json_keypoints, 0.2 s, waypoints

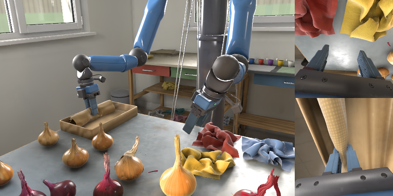R 556 -268 42, -1 17 -99, -5 98 17, 18. L 550 232 95, 4 -42 -91, 100 -4 6, 70. Base. Camera 1262 589 452, -75 -58 -31, -60 80 -3
{"right": {"points": [556.2, -288.8, 160.6, 556.5, -287.2, 39.1, 554.6, -249.8, 45.6]}, "left": {"points": [545.6, 282.0, 203.7, 594.9, 229.8, 97.6, 505.2, 233.4, 92.3]}, "base": [0.0, 0.0, 0.000]}

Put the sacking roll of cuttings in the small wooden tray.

{"right": {"points": [557.3, -287.0, 160.1, 556.8, -288.1, 39.1, 555.4, -255.9, 43.1]}, "left": {"points": [545.7, 281.9, 203.7, 595.0, 229.8, 97.5, 505.3, 233.3, 92.3]}}
